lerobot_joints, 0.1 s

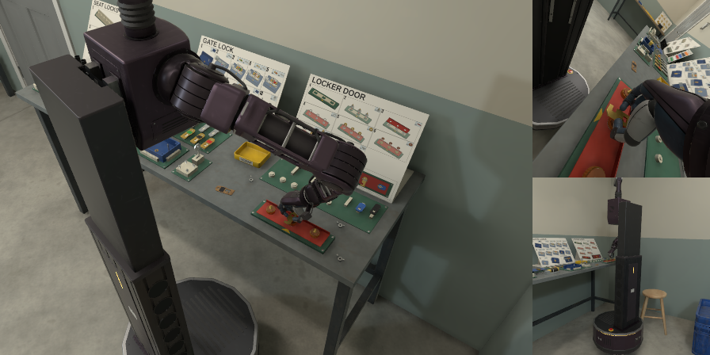R joints 55 54 -115 88 -51 28 74, 308 -196 848, 0 1 -100, -18 98 1, 8, tips 13 24 91, 15 51 92, 5 38 52, -9 36 47, -18 35 43. Torso joints 855. Base. Camera -311 -772 1803, 49 54 -68, 74 -67 0
{"j1.pos": 54.6, "j2.pos": 53.9, "j3.pos": -115.2, "j4.pos": 87.9, "j5.pos": -51.3, "j6.pos": 27.9, "j7.pos": 73.8, "grip.pos": 10, "thumb_x.pos": 13.1, "thumb_y.pos": 23.7, "thumb_z.pos": 91.4, "index_x.pos": 14.8, "index_y.pos": 51.4, "index_z.pos": 92.0, "middle_x.pos": 5.2, "middle_y.pos": 37.8, "middle_z.pos": 52.4, "ring_x.pos": -8.6, "ring_y.pos": 35.9, "ring_z.pos": 47.0, "little_x.pos": -18.2, "little_y.pos": 34.8, "little_z.pos": 42.8, "t1.pos": 855.2, "forward.pos": 0.0, "left.pos": 0.0, "turn_left.pos": 0.0}

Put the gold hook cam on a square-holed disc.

{"j1.pos": 55.3, "j2.pos": 53.6, "j3.pos": -116.0, "j4.pos": 87.9, "j5.pos": -51.7, "j6.pos": 27.7, "j7.pos": 75.2, "grip.pos": 0, "thumb_x.pos": 14.1, "thumb_y.pos": 31.0, "thumb_z.pos": 87.7, "index_x.pos": 16.2, "index_y.pos": 43.4, "index_z.pos": 87.9, "middle_x.pos": 5.2, "middle_y.pos": 37.3, "middle_z.pos": 53.2, "ring_x.pos": -8.7, "ring_y.pos": 36.1, "ring_z.pos": 47.0, "little_x.pos": -17.9, "little_y.pos": 34.8, "little_z.pos": 42.7, "t1.pos": 855.2, "forward.pos": 0.1, "left.pos": -0.1, "turn_left.pos": 0.0}
